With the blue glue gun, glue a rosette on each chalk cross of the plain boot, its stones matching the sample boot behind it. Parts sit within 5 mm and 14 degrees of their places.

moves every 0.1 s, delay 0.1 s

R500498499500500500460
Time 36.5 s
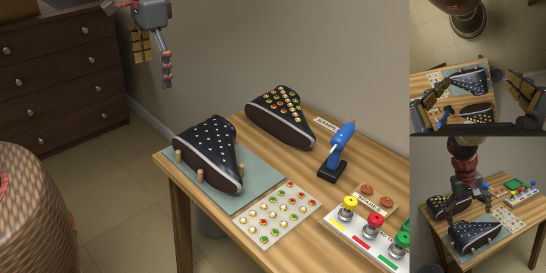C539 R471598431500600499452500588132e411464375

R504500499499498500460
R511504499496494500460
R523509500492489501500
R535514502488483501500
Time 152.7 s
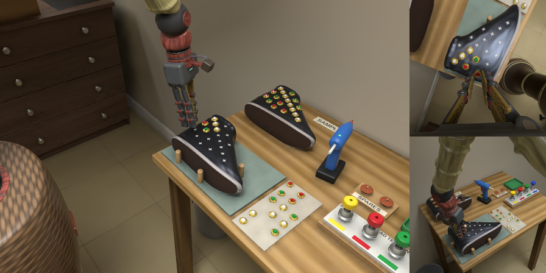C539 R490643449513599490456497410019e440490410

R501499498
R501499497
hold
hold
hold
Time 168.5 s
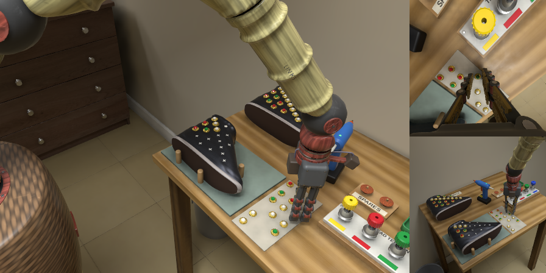C539 R556663384500600500491500400024e485517371

R498506500
R498507500
R499504500500500499491
R499501500
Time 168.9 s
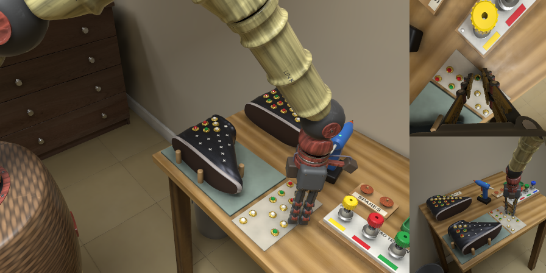C539 R556666384500600500491500400024e486519372

R499499500
hold
hold
hold
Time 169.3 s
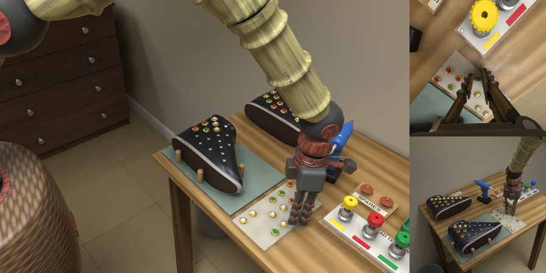C539 R556667384500600500491500400020e486519372

hold
hold
hold
R498489502
R496477504500499500500
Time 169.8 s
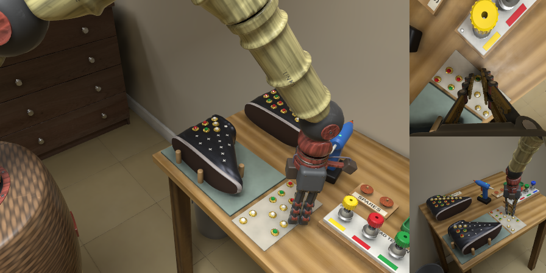C539 R556666384500600500491500400019e485518372

R491464513500497501500
R485457523500496501500
R480454534500494501500
R474456542500492502500
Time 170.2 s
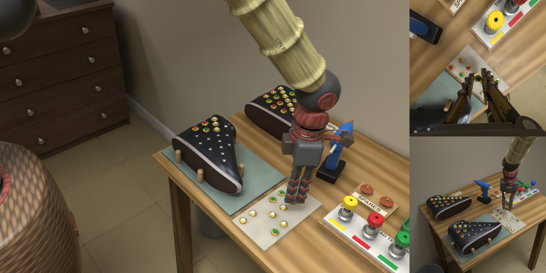C539 R550649394500600500497500400019e477505376

R470464549500491503500
R468474553501491503500
R466485556501491502500
R465492557501491502500
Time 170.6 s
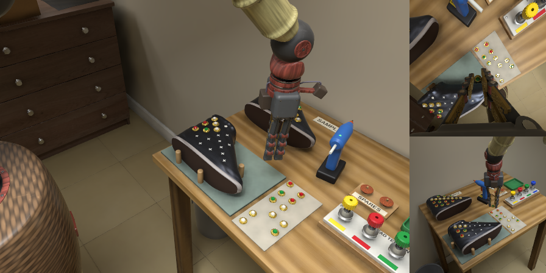C539 R537637416497600500510500401019e467497386

R464497557501491502500
R465499556501491502500
R468503551501492502500
R473507543501494502500
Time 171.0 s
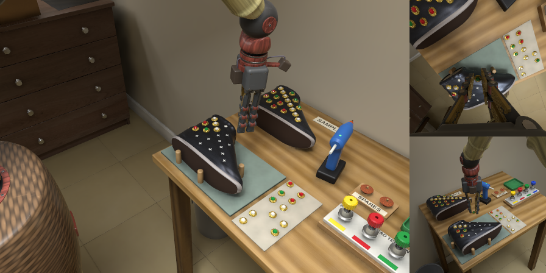C539 R523637441495600499523500403019e460497399

R481510529501496502500
R489511516501498501500
R495508505501499500500
R498503500
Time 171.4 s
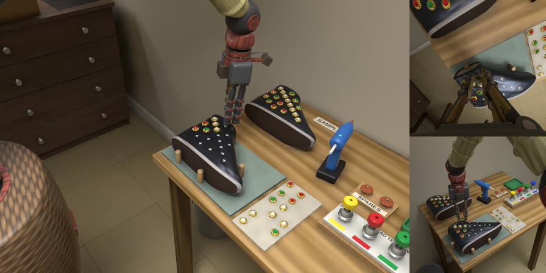C539 R518642450494600499527501404019e459501405

hold
R499499499
hold
hold
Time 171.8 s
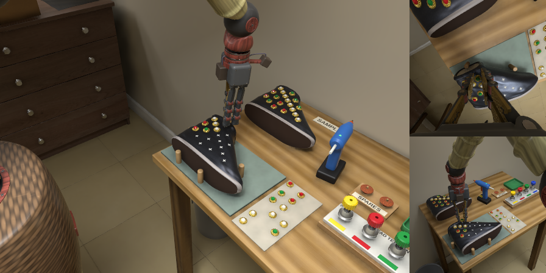C539 R517642450494600500527501404019e459501405

hold
R500498498
R500498497
R501498496
hold
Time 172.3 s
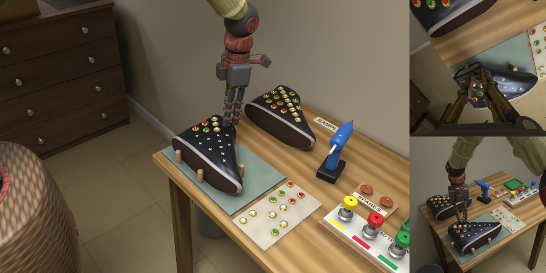C539 R518642450494600500527501404019e459501405

hold
hold
R498502500
R497505500
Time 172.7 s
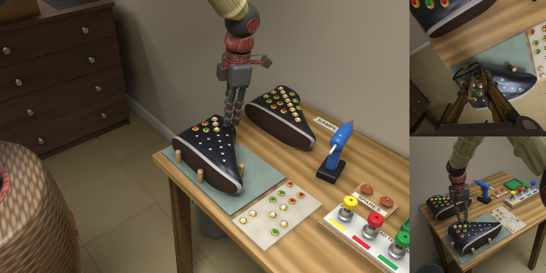C539 R518643449494600500527501404019e460501405

R498505500
R499503499501500500510
R499502498501500500505
R499500498500500500500
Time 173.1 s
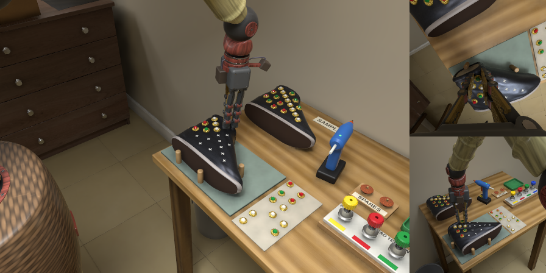C539 R517645450494600500527502404019e460502406

hold
hold
hold
hold
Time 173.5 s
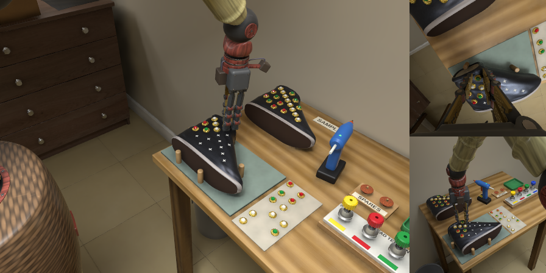C539 R517645450494600500527501404024e460502406

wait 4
R499499499
hold
hold
hold
R500488499
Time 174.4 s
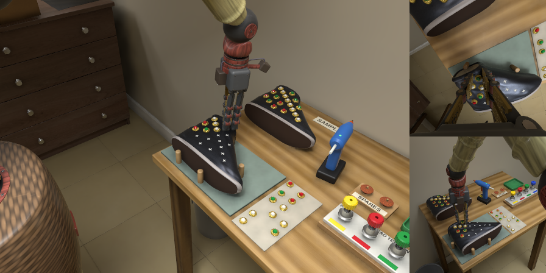C539 R517646450494600500527501404024e460502406

R502479499500501499540
R508476498500503496540
R515482495498505492540
R525490494497510487540
